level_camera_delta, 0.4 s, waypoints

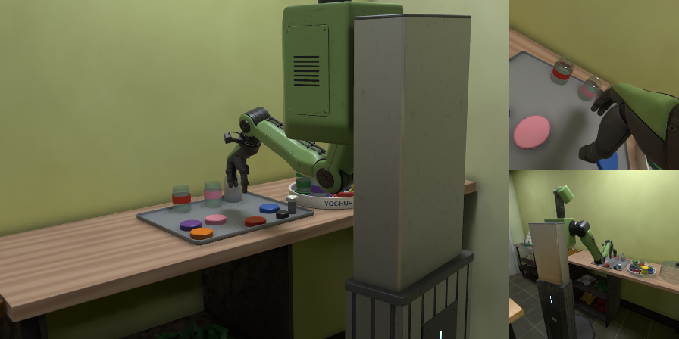R -59 402 1692, 1 100 0, -41 0 91, 68, tips 15 6 124, 23 88 126, 6 88 125, -10 40 66. Base. Camera 496, -1 21 98, 100 3 0

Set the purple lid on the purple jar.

R384524403500446501501t500500500i500500500m500500500r500500499 B500500500
